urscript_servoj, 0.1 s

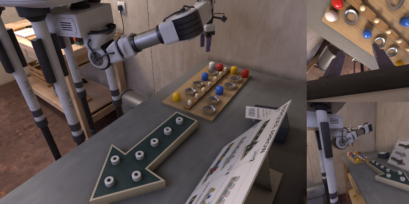R joints -4 109 -87 97 -71 90 -118, 541 418 181, 1 1 -100, 63 -78 0, 64. Torso joints 611. Base. Camera 831 -654 597, -42 72 -56, 89 46 -7
servoj([-0.0615, 1.9052, -1.5223, 1.6968, -1.2448, 1.5669, -2.0516])
rq_move(108)
set_torso([0.611])
set_base([0.000, 0.000, 0.0000])

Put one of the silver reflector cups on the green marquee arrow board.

servoj([-0.1328, 1.8786, -1.5922, 1.5688, -1.2911, 1.5369, -1.9660])
